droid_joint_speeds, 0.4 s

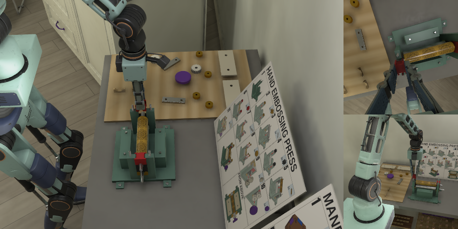R joints 15 23 -4 108 2 49 -20, 466 -144 167, 0 0 -100, 0 -100 0, 21. Torso joints 419. Base. Camera 575 -966 1046, -1 65 -76, 100 -2 -3

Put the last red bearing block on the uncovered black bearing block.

[0.00, 0.02, 0.00, 0.00, 0.00, -0.02, 0.00, 0.92, 0.000, 0.000, 0.000, 0.000]
